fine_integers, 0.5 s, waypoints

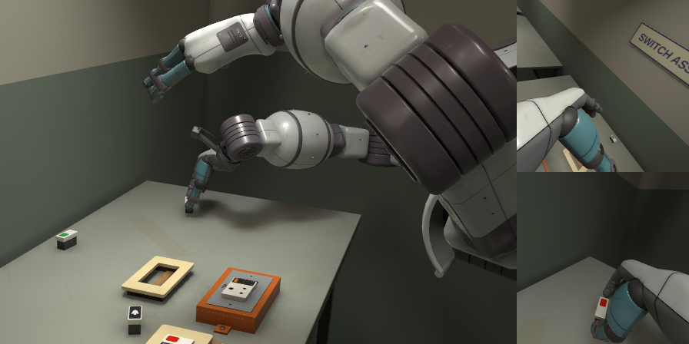R 878 -52 886, 34 23 -91, 59 -81 2, 36, tips 21 19 153, 21 97 154, 9 55 93. L 614 317 1264, 72 -43 -55, -34 -90 26, 119, tips 21 14 152, 30 -130 154, 6 -130 154. Base. Camera -48 1185 1420, 49 -82 -28, -85 -53 7
87796,-5180,88568,-28152,-9292,-6201,3640,2115,1918,15298,2101,9743,15440,888,5453,9285,61393,31731,126390,24455,-2712,12110,11900,2137,1351,15194,2994,-12957,15361,578,-13007,15449,0,0,0

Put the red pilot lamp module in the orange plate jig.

87791,-5201,88611,-28153,-9289,-6202,2599,2114,2584,15303,2146,8861,15451,888,5454,9296,61386,31730,126396,24453,-2712,12111,11900,2134,1349,15194,2993,-12955,15362,578,-13005,15449,0,2,0
